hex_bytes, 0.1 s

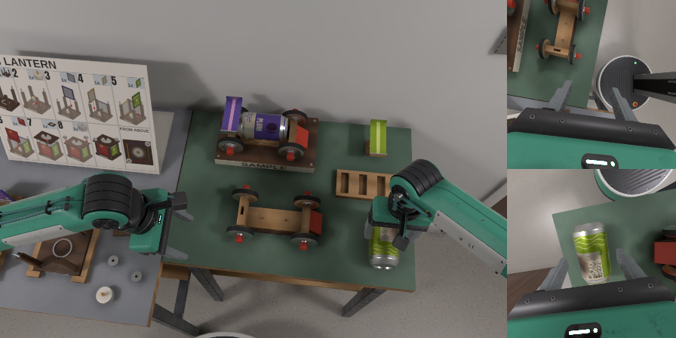R 259 954 275, -2 98 -17, -99 0 13, 84. L -174 833 243, 40 91 -2, -9 2 -100, 66. Camera 1046, -4 91 42, 100 4 0

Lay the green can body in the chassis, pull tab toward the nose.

8007FF8008008008003D876E85A7717FD8487F9659
